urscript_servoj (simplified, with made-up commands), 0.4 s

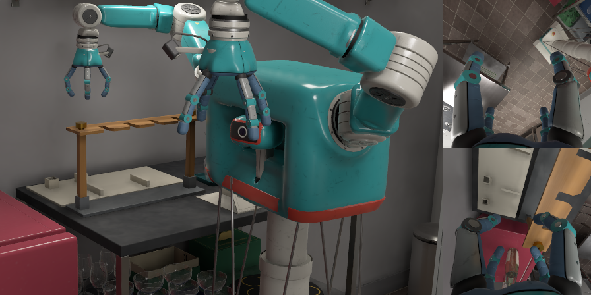R joints 69 127 -69 102 114 -91 -74, 252 -616 316, 0 0 -100, 38 93 0, 73, tips 0 -43 123, 43 0 123, 0 43 123, -43 0 123. L joints 104 80 -70 84 -69 115 -58, 435 398 436, 0 0 -100, 0 -100 0, 126, tips 0 73 123, 73 0 123, 0 -73 123, -73 0 123. Torso joints 514. Base. Camera 1018 1315 656, -52 -82 -23, -85 53 3
right: servoj([1.1959, 2.2214, -1.1957, 1.7770, 1.9961, -1.5956, -1.2988])
right: rq_move(108)
right: set_thumb([0.000, -0.043, 0.123])
right: set_index([0.043, 0.000, 0.123])
right: set_middle([0.000, 0.043, 0.123])
right: set_ring([-0.043, 0.000, 0.123])
left: servoj([1.8187, 1.3943, -1.2202, 1.4693, -1.2014, 1.9985, -1.0067])
left: rq_move(0)
left: set_thumb([0.000, 0.073, 0.123])
left: set_index([0.073, 0.000, 0.123])
left: set_middle([0.000, -0.073, 0.123])
left: set_ring([-0.073, 0.000, 0.123])
set_torso([0.514])
set_base([0.000, 0.000, 0.0000])

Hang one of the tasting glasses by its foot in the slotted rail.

right: servoj([1.2016, 2.2231, -1.2010, 1.7560, 1.9958, -1.6063, -1.4198])
right: rq_move(107)
set_base([0.000, 0.000, -0.0001])
